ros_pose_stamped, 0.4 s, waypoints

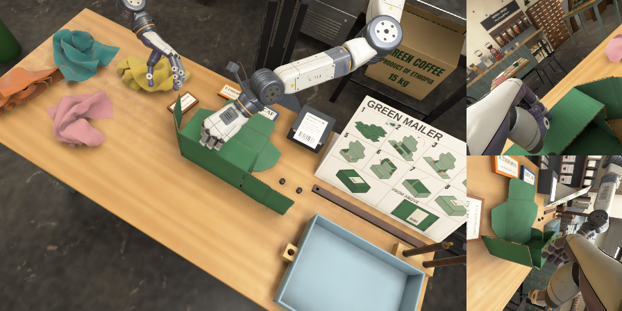R 447 -416 184, 79 -8 -61, 6 100 -4, 57, tips 15 11 124, 21 83 125, 4 83 125, -12 84 121, -27 86 109. L 608 -281 157, 14 -31 -94, -63 70 -33, 0, tips 21 -44 80, 18 -45 123, 6 -43 74, -10 -41 66, -22 -39 60. Base. Camera 997 -246 884, -43 5 -90, -3 100 7
right_pose: {position: {x: 0.4470, y: -0.4158, z: 0.1845}, orientation: {x: 0.019, y: 0.898, z: -0.033, w: 0.439}}
right_gripper: {position: 0.0575}
right_thumb: {thumb_x: 0.0150, thumb_y: 0.0107, thumb_z: 0.1244}
right_index: {index_x: 0.0206, index_y: 0.0833, index_z: 0.1251}
right_middle: {middle_x: 0.0043, middle_y: 0.0829, middle_z: 0.1253}
right_ring: {ring_x: -0.0122, ring_y: 0.0839, ring_z: 0.1215}
right_little: {little_x: -0.0275, little_y: 0.0856, little_z: 0.1087}
left_pose: {position: {x: 0.6082, y: -0.2806, z: 0.1571}, orientation: {x: -0.344, y: 0.923, z: -0.173, w: 0.010}}
left_gripper: {position: 0.0000}
left_thumb: {thumb_x: 0.0211, thumb_y: -0.0443, thumb_z: 0.0803}
left_index: {index_x: 0.0176, index_y: -0.0455, index_z: 0.1234}
left_middle: {middle_x: 0.0063, middle_y: -0.0434, middle_z: 0.0741}
left_ring: {ring_x: -0.0096, ring_y: -0.0406, ring_z: 0.0657}
left_little: {little_x: -0.0223, little_y: -0.0389, little_z: 0.0602}
base: {forward: 0.0000, left: 0.0000, turn_left: 0.000}

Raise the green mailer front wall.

right_pose: {position: {x: 0.4604, y: -0.4733, z: 0.1286}, orientation: {x: -0.106, y: 0.900, z: 0.045, w: 0.420}}
right_gripper: {position: 0.0578}
right_thumb: {thumb_x: 0.0151, thumb_y: 0.0103, thumb_z: 0.1244}
right_index: {index_x: 0.0205, index_y: 0.0834, index_z: 0.1251}
right_middle: {middle_x: 0.0043, middle_y: 0.0827, middle_z: 0.1253}
right_ring: {ring_x: -0.0122, ring_y: 0.0846, ring_z: 0.1214}
right_little: {little_x: -0.0272, little_y: 0.0865, little_z: 0.1088}
left_pose: {position: {x: 0.6076, y: -0.2794, z: 0.1419}, orientation: {x: -0.346, y: 0.924, z: -0.163, w: 0.007}}
left_thumb: {thumb_x: 0.0214, thumb_y: -0.0441, thumb_z: 0.0798}
left_index: {index_x: 0.0187, index_y: -0.0366, index_z: 0.1190}
left_middle: {middle_x: 0.0061, middle_y: -0.0430, middle_z: 0.0746}
left_ring: {ring_x: -0.0096, ring_y: -0.0407, ring_z: 0.0657}
left_little: {little_x: -0.0223, little_y: -0.0389, little_z: 0.0601}
base: {forward: 0.0000, left: 0.0001, turn_left: 0.001}
